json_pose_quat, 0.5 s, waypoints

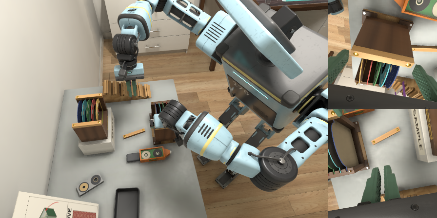R 522 -290 189, 14 27 -95, 89 -46 -1, 8. L 476 -106 140, -19 -37 -91, 89 -46 0, 110. Base. Camera 760 246 860, -36 -47 -81, -81 59 1
{"right": {"position": [0.522, -0.290, 0.189], "rotation": [0.083, -0.845, -0.512, -0.131], "gripper": 0.008}, "left": {"position": [0.476, -0.106, 0.140], "rotation": [0.110, 0.834, 0.509, -0.180], "gripper": 0.110}, "base": [0.000, 0.000, 0.000]}

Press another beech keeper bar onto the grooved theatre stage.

{"left": {"position": [0.475, -0.106, 0.171]}}
